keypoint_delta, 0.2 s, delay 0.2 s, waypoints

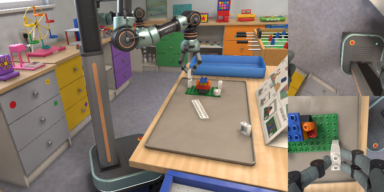R 200 358 1063, 0 100 0, -94 0 35, 10, tips 0 -14 145, 12 13 146, -12 12 146. L -38 360 1562, 0 100 0, 29 0 -96, 126, tips 0 75 145, 12 -74 147, -12 -74 147. Base. Camera 1222, -3 42 91, 100 6 0

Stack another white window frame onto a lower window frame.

R506507501482500508501499499t500519491i500487495m500484493 L501500501499501500499500500 B500500500
